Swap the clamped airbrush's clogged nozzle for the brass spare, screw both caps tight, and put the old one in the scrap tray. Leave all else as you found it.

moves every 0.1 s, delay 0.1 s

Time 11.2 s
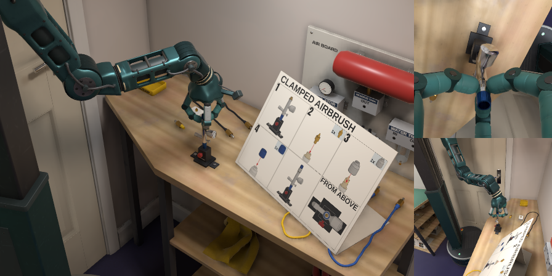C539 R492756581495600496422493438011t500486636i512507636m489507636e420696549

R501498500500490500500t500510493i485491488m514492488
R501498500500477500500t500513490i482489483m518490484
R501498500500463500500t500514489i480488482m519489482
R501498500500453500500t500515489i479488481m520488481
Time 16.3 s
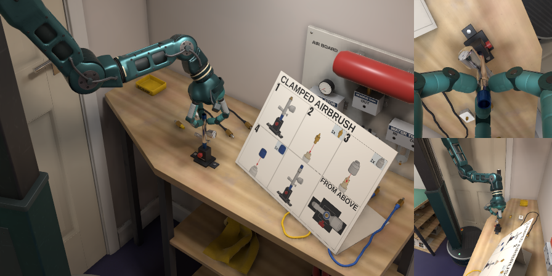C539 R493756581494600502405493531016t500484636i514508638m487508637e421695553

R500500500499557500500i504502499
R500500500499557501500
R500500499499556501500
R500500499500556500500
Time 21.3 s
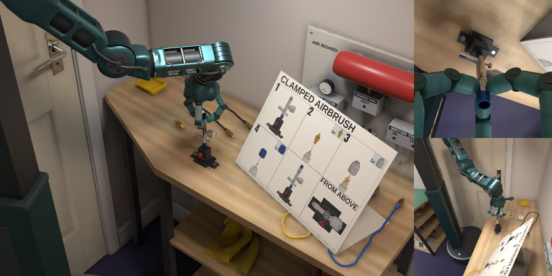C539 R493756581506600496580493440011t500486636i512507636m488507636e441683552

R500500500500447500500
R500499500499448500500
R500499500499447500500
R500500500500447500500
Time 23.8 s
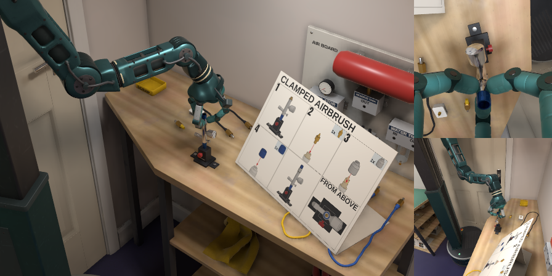C539 R492756581494600499401494486011t500486636i512507636m488507636e419696551

R500500500500504500500t500500501i499500500m501500500
R500500500500511501500t500499500i501500500m499500500
R500500500500519501500t500498500i501501500m499501500
R500500500500531500500t500498499i502501499m498501499
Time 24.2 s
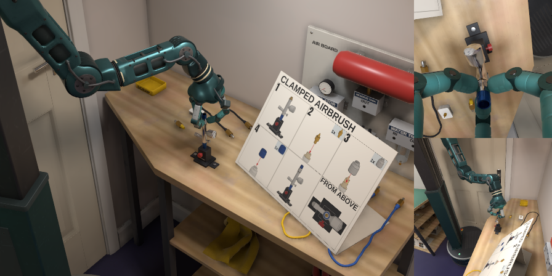C539 R492756581493600500400493497014t500485636i513508636m487508636e419696551

R500500500499543500500t500497500i502501500
R500500500499552500500t500497500i503502500m497502500
R500500501500555500500t500498500i502501500m498501500
R501500500500555500500i502501500
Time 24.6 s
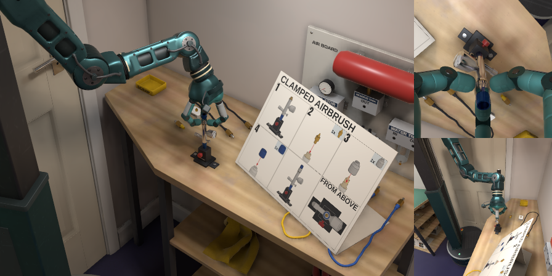C539 R492756581494600504418493557020t500481636i516509636m484509636e423693556

R501500500500555500500m499501500
R501500500499554500500
R500499501499555500500t500499501
R501499500500554500500m500500501
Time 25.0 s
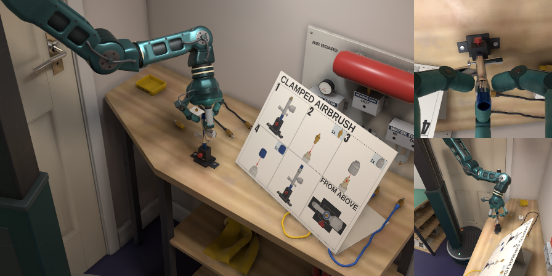C539 R493756581499600507483493598022t500481636i517510636m483510636e432686562

R500500500500554500500
R500500500500554501500
R501499499500555500500
R501499499500555500500
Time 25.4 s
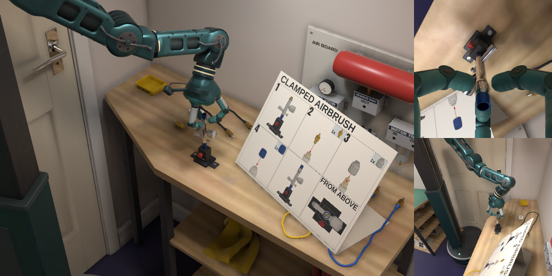C539 R493756581504600505557493582023t500480637i517510636m483510637e444676565

R500499499500554500500
R500499500501554500500
R500500499501554500500
R500500499500555500500
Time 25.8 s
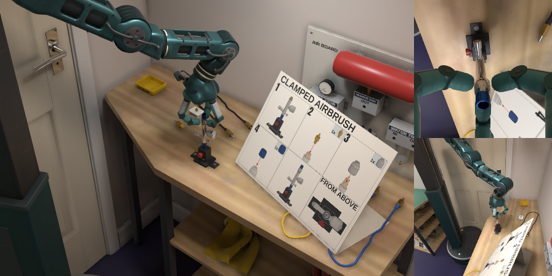C539 R493756581507600501598493517023t500480637i517510636m483510637e450671562

R500500499500555500500
R500500500501555500500
R500501499501555500500
R499500499500554500500
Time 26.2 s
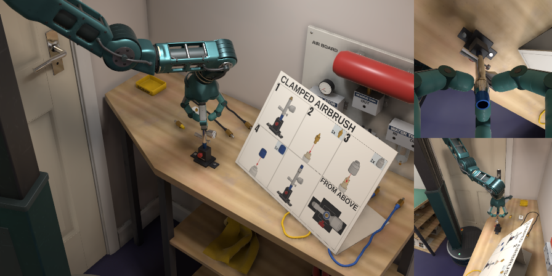C539 R493756581506600495581493441023t500480637i517510636m483510637e444679554

R499500499500554500500
R499500500500554499500
R499501500500554499500
R499500500500554499500
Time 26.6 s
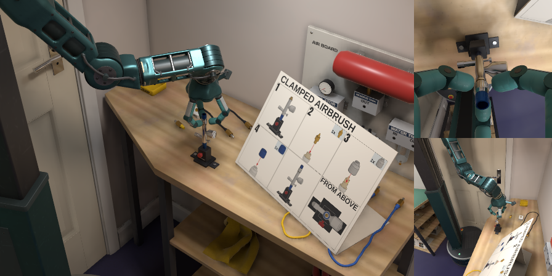C539 R493756581501600492516492402023t500480637i517510636m483510637e434689549

R499500500500555499500
R499500501500549499500
R499500501501538500500
R500500501500524500500
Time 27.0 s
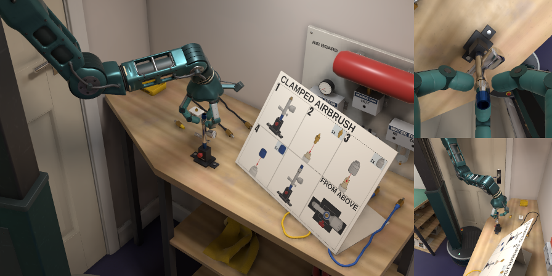C539 R493756581496600494446493416023t500480637i517510636m483510637e424695548

R500501500500511500500
hold
hold
hold
hold
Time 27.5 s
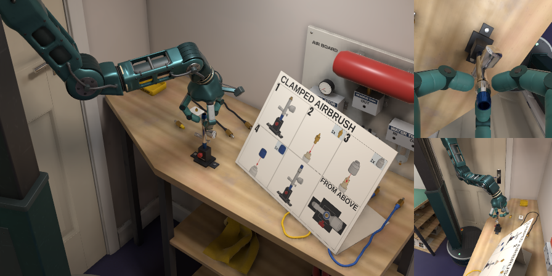C539 R493756581495600495433493426023t500480637i517510636m483510637e422696548

hold
R499500499
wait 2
R500500500
hold
Rt500503500i498499501m503498500
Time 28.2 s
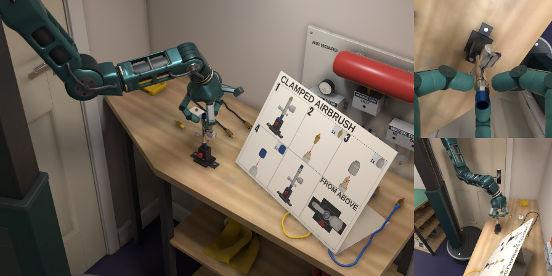C539 R492756581495600495434493426023t500480637i517510636m483510637e421696548

R501499501t500505500i496498501m505497500
Rt500505500i496498500
Rt500505500i495497500m505497500
R500500500499500499500t500499499i495497499m500500499
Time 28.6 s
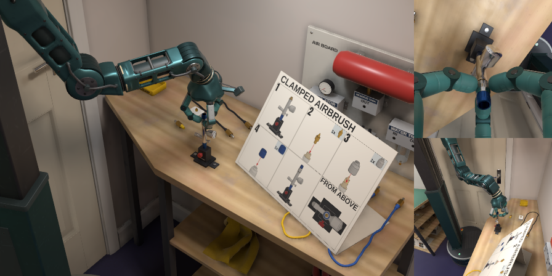C539 R493756581495600495434493426015t500485637i514508637m487508637e422696548

Rt500501498i497498498m504498497
R500500500500498500500t500506495i492495493m510494492
R500500501500490500500t500509495i490494491m512493491
R501499501500479500500
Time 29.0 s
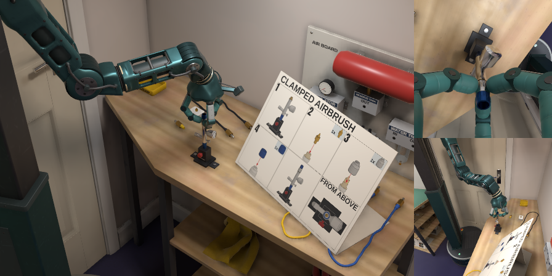C539 R493756581496600494435493424012t500485636i512507636m488507636e421696548

R500499500500465500500
R500499500500454501500
R500499500500449501500t500508495i489494491m512493491
R500499500500448501500t500509494i488493490m513492490
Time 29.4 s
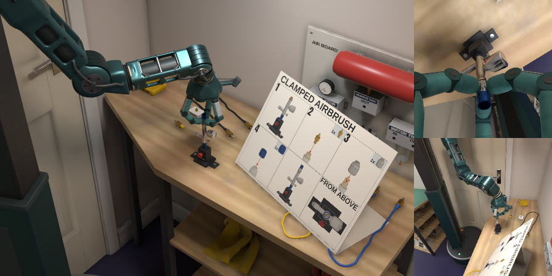C539 R493756581499600492484492402011t500486636i512507636m488507636e426694548

R500499500500448500500t500510493i486492488m515491488
R500499500500449500500i486492489
R500499500500449500500
R500499500500449501500
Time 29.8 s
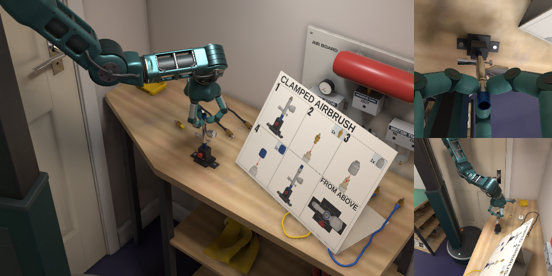C539 R493756581504600494547492412011t500486636i512507636m488507636e436687550

R501499500499448501500
R501499500499448500500
R501499500500448500500
R501499500500449500500
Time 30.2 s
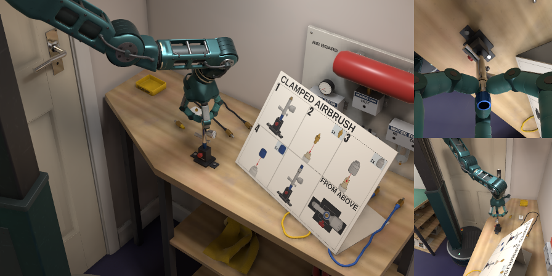C539 R493756581507600498597492476011t500486636i512507636m488507636e446677556

R501499500500449500500
R501499500499449500500
R501499500499448500500
R501499500500448500500
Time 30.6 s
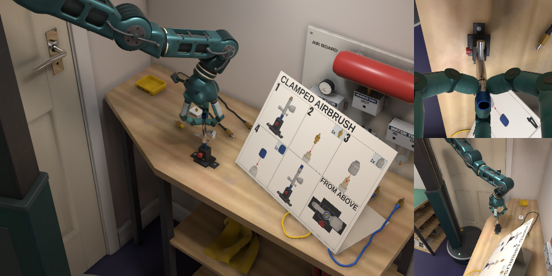C539 R493756581506600503588493548011t500486636i512507636m488507636e450671563

R501499500500449500500
R501500500500449499500
R501500500500449499500
R501500500500449499500
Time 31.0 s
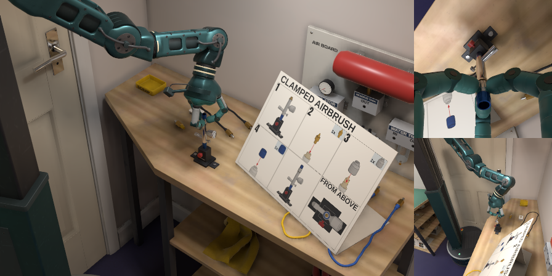C539 R493756581502600507532493594011t500486636i512507636m488507636e443677565

R501500500499449500500
R501499500498449499500
R501499500497448498500
R501499500497448498500
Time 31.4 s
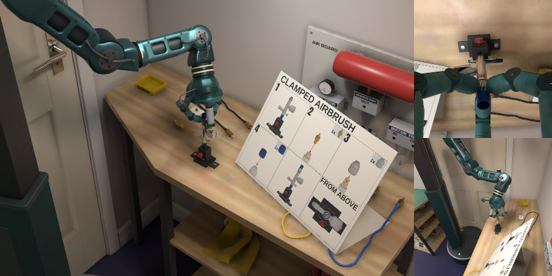C539 R493756581498600505460495591011t500486636i512507636m488507636e432686562

R501498500497449497500
R500498500498449497500
R500499500500449498500i486492488m514491488
R500500500500450500500
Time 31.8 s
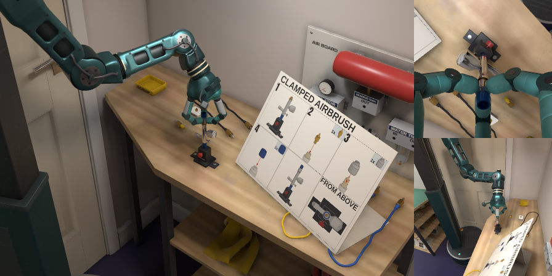C539 R493755581500600499408500540011t500486636i512507636m488507636e421694556

R501500500500459500500
R501499500500470500500m514491488
R501499500501484499500m514491488
R501500500501494500500m514491488
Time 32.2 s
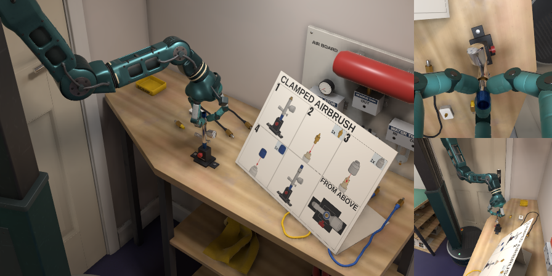C539 R493755581500600499401500487011t500486636i512507636m488507636e416697550

Rm514491488
Rm514490488
R501499500i486491488m514490488
R501492500i486491488m514490488
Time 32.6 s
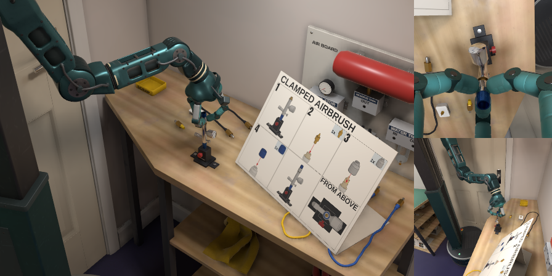C539 R493755581500600500401500485011t500486636i512507636m488507636e416698550

R498484501500502500500i486491488m514490488
R485479507500506501500t500508495i488492490m512491491
R470478514499510501500t500506496i490494492m509493493
R458480520499513500500t500507496i490493492m510492492
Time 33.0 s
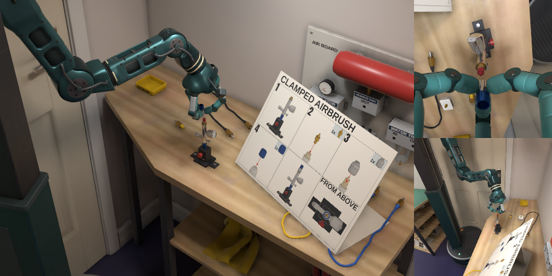C539 R489748583501600500400501490011t500486636i512507636m488507636e414698550

R451484523500515500500t500508494i488492490m512491490
R449488524500516501500t500509494i487492489m513491489
R450490524500516501500t500510493i486491488m514490488
R457494521500513501500i486491488m514490488
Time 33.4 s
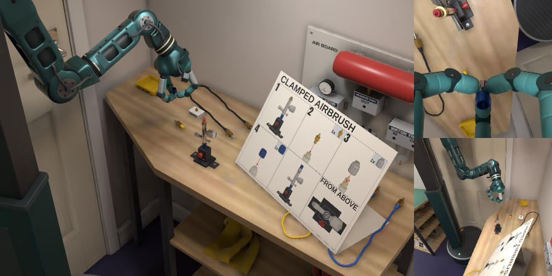C539 R470741593501600500401501511011t500486636i512507636m488507636e405700551

R466499517500510501500i486491488m514490488
R480501509i486491488m514490488
R493501503499502501500t500507496i490493492m510492493
R499500500i490494492m509492493
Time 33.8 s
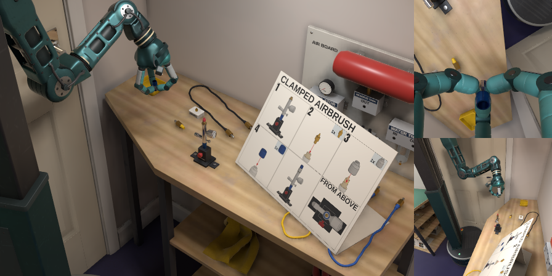C539 R458740599501600500403501523011t500486636i512507636m488507636e401701553

R501500500500500501500m509492493
Ri491493492m509492492
R500500500i491493492m509492492
Ri491493492m509492492
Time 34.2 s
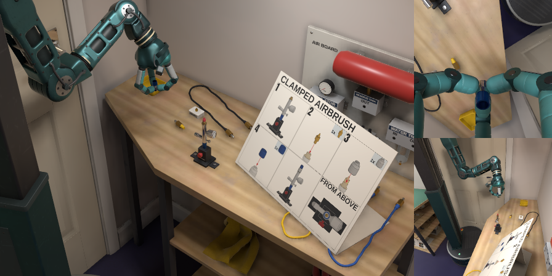C539 R458740599500600500403500523011t500486636i512507636m488507636e401701553

R499503500i491493492m509492493e500503500
R500509500i491493492m509492493e500509500
R500515499i491493492m509492493e500515500
R500520500i491493492m509492493e500519500
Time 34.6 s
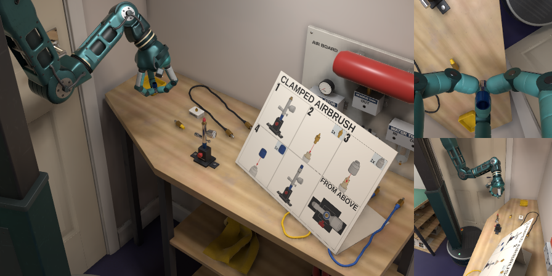C539 R458743599500600500403500523011t500486636i512507636m488507636e401702553

R500525500i491493492m509492493e499521499
R500526500i491493492m509492492e499522499
R500523500i491493492m509492492e500522500
R500521500i491493492m509492493e500522500
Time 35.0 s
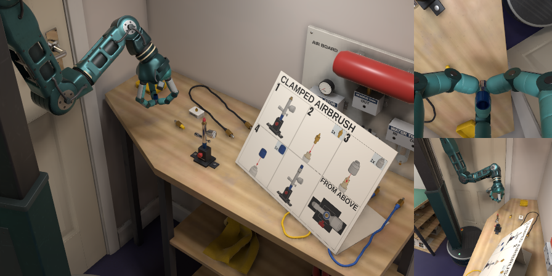C539 R458753599500600500403500523011t500486636i512507636m488507636e401711553

R500521500i491493492m509492493e500521500
R500521500i491493492m509492493e500521500
R500522500i491493492m509492492e500522500
R500522500i491493492m509492492e500522500
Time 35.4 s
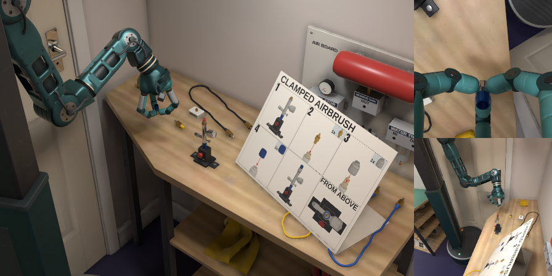C539 R458762599500600500403500523011t500486636i512507636m488507636e401720553

R500521500i491493492m509492493e500522500
R500520500i491493492m509492493e500521501
R500520500i491493492m509492493e500521501
R500520500i491493492m509492492e500521501
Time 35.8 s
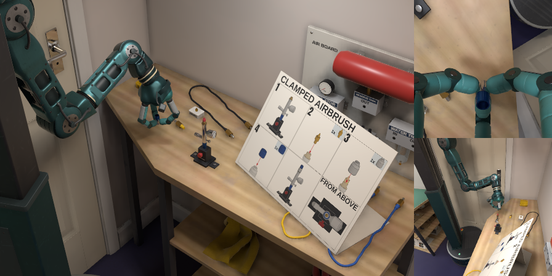C539 R458771599500600500403500523011t500486636i512507636m488507636e401729553

R500521500i491493492m509492492e500521500
R500521500i491493492m509492492e500521500
R500520500i491493492m509492493e500521501
R500516500i491493492m509492493e501521501
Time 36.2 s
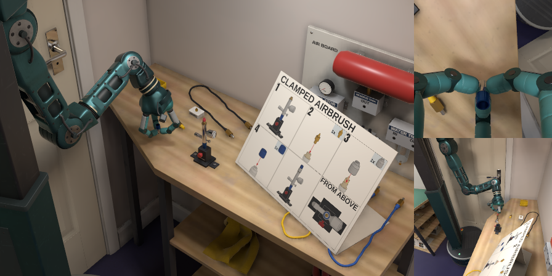C539 R458780599500600500403500523011t500486636i512507636m488507636e401738553

R500509500i491493492m509492492e501515502
R500503500i491493492m509492492
Ri491493492m509492492
Ri491493492m509492492
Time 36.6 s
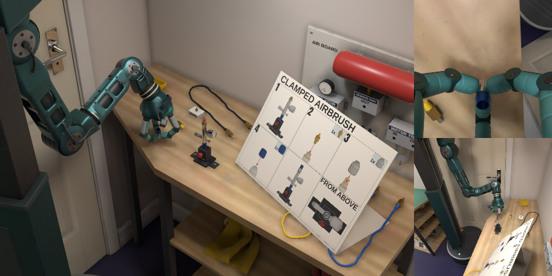C539 R458783599500600500403500523011t500486636i512507636m488507636e401744553

Ri491493492m509492492
Ri491493492m509492492
R500503500i491493492m509492492
R499511500i491493492m509492492
R499517499i491493492m509492492
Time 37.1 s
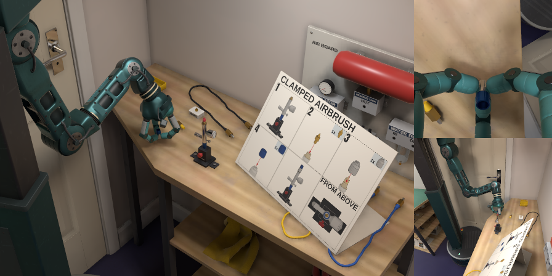C539 R458784599500600500403500523011t500486636i512507636m488507636e401744553

R499517499i491493492m509491492
R500512500i491493492m509491492
R500509500i491493492m509491492
R500506500i491493492m509491492
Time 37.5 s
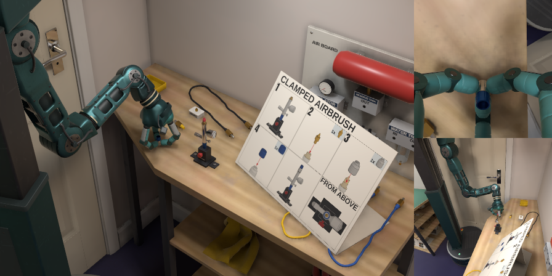C539 R458790599500600500403500523011t500486636i512507636m488507636e400744552

R500503500i491493492m509491492
Ri491493492m509491492
Rt500507495i491493492m509491492
Ri491493492m509491492
R500501500i491493492m508491492
R500502500i491493493m508491493
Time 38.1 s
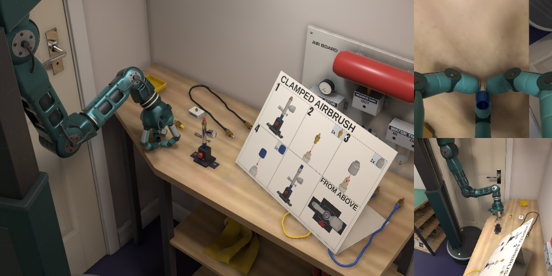C539 R458791598500600500403500523011t500486636i512507636m488507636e400744551

Ri491493493m508491493
Rt500508495i490492492m510491492
Rt500509494i488491490m511490491
Rt500510493i487491489m512489489
Ri487490489m513489489
Rt500507495i491493493m509492493
R500501500t500502499i498498499m502498499
R500500500t500499500i501500500m499500500
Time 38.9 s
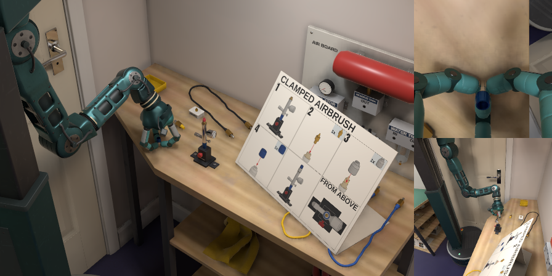C539 R458791598500600500403500523011t500486636i512507636m488507636e400744551

Rt500498500i501501500m499501500
Rt500498500i502501500m498501500
Rt500498500i502501500m498501500
R500496500t500495500i505503500m494503500
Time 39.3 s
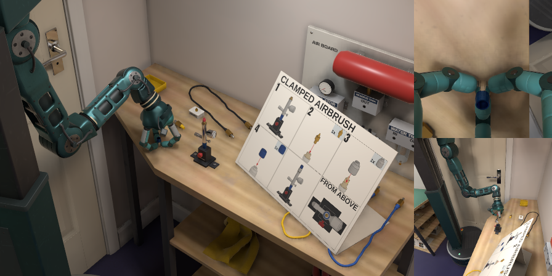C539 R458791598500600500403500523016t500483636i514508636m486508636e400744551

R500484500m495503500
R501470500
R503459499
R507453497500501501500
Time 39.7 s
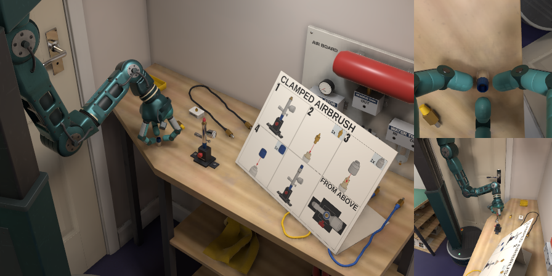C539 R458783598501600500403501523026t500479636i518511636m481511636e401744552

R514453494
R521456491500502500500
R527461487499502500500
R531465485499502500500
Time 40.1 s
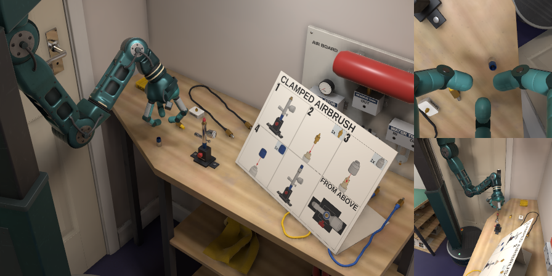C539 R465764595500600501403500525027t500479636i518511636m481511636e408741558

R536469483499502500500
R539474481500502500500
R541480480500502500500
R540485480
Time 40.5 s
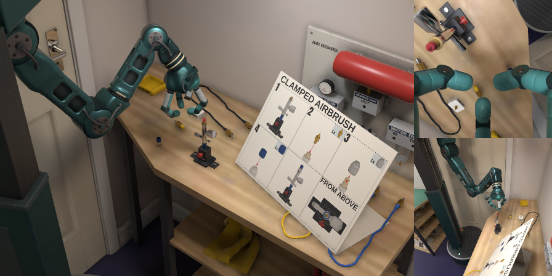C539 R480752588500600500404500528027t500479636i518511636m481511636e420736561

R534492483
R525497488
R513500494
hold
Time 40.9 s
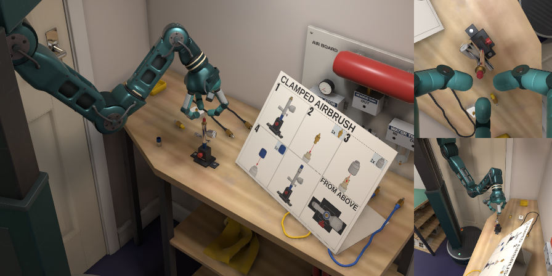C539 R492749581500600500404500528027t500479636i518511636m481511636e430731560

hold
hold
hold
R500507500500501500500t500504500i497498500m503498500
